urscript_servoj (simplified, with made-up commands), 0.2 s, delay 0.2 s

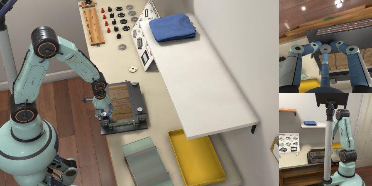R joints -6 15 131 -1 25 -38, 342 38 96, 1 1 -100, 71 71 1, 22, tips 0 -19 146, 15 12 147, -17 8 146. Torso joints 284. Base. Camera 296 -1136 1491, 14 67 -73, 97 -24 -3
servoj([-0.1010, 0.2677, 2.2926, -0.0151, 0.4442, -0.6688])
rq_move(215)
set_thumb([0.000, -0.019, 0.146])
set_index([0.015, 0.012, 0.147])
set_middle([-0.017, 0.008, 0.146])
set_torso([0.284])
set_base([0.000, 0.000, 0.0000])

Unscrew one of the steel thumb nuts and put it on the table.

servoj([-0.1002, 0.2672, 2.2882, -0.0216, 0.4567, -1.5173])
rq_move(241)
set_thumb([0.000, -0.005, 0.140])
set_index([-0.004, -0.003, 0.134])
set_middle([0.003, -0.001, 0.134])
